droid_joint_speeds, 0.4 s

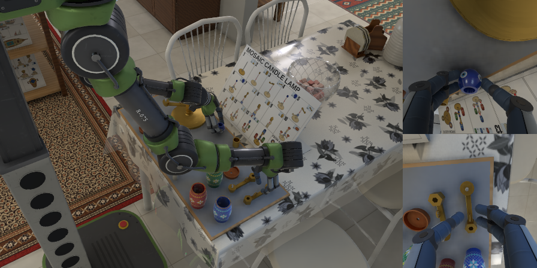R joints 20 17 64 37 -96 67, 531 -317 837, 0 0 -100, 3 -100 0, 18, tips 0 -18 146, 12 17 147, -12 17 146. L joints -23 11 62 -42 -39 -82, 589 21 800, 29 -35 -89, 77 64 0, 32, tips 0 26 146, 12 -24 147, -12 -23 147. Torso joints 757. Base. Camera -96 -844 1892, 39 57 -72, 84 -54 3

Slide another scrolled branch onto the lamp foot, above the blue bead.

[0.00, 0.00, 0.00, 0.00, 0.00, 0.00, 0.86, 0.000, 0.000, 0.000, 0.000, 0.000, 0.000, 0.000, 0.000, 0.000, 0.01, -0.11, 0.43, 0.24, -0.26, -0.29, 0.89, 0.000, -0.028, -0.009, 0.000, 0.020, -0.004, 0.000, 0.014, -0.006, 0.000, 0.000, 0.000, 0.000]
